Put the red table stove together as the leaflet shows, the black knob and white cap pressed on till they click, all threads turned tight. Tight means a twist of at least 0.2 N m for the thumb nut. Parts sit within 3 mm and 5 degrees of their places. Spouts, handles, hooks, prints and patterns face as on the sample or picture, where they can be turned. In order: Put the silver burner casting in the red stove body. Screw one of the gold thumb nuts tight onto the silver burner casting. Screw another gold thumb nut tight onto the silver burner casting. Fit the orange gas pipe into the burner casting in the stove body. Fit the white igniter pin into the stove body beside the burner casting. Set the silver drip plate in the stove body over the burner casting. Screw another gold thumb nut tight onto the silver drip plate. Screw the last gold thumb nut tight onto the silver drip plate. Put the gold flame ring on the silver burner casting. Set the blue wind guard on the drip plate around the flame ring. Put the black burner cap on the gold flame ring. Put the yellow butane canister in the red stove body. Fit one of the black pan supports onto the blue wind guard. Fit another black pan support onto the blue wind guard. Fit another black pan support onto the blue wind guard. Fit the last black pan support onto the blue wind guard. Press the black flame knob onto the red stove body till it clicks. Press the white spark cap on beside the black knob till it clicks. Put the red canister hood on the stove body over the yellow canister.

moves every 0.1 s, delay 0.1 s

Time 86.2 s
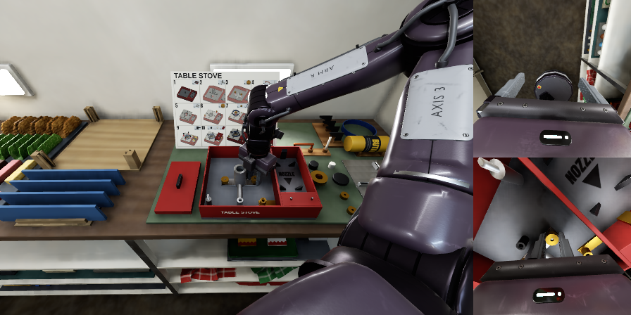C543 R515627354500600500571500430025e570515322 L365598223500600500516500599110e406507163 E464543

hold
R501500500
hold
hold
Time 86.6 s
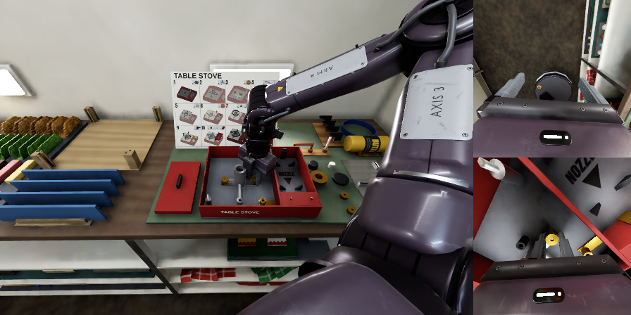C543 R515627354500600500571500430025e570515322 L365598223500600500516500599110e406507163 E464543

hold
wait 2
R501500499500523500500
R501500499500546500500
R501500499500553500500
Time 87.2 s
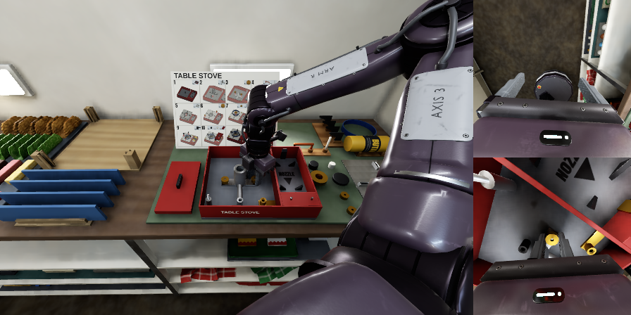C543 R515627354500600500553500415025e570516322 L365598223500600500516500599110e406507163 E464543

R501500499500553501500
R501500499500553501500
R501500499500553500500
R501500499500553500500
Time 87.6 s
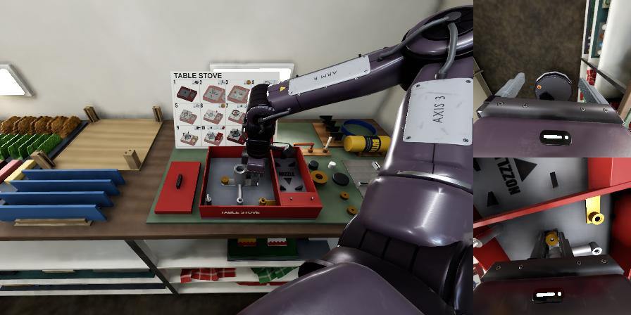C543 R515627354500600501474501403025e574521323 L365598223500600500516500599110e406507163 E464543

R501500499500550501510
R501500499500530501506
R501500499500505500500
R501500499500478500500
